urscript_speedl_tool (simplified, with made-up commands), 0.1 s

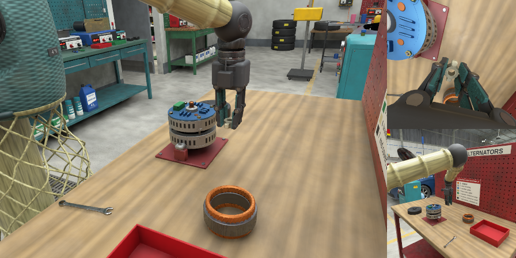R 83 274 643, -1 100 0, 90 1 -44, 26. Camera 424, -2 42 91, 100 4 0

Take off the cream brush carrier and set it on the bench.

speedl(in_tool([-0.040, 0.092, 0.201, 0.00, 0.00, 0.00]), a=5)
rq_move(223)
